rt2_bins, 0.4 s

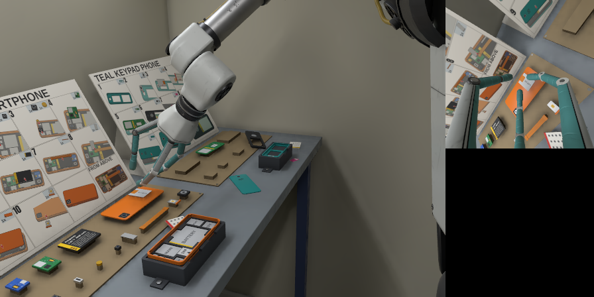R 545 -443 67, 62 -17 -77, -74 18 -64, 38, tips 0 -25 200, 22 12 199, -22 13 200. Base. Camera 204 380 431, 17 -93 -33, -99 -17 -4

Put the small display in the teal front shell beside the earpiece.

0 129 129 126 128 129 130 201 128 128 128 128 128 128 128 128 128 128 128 128
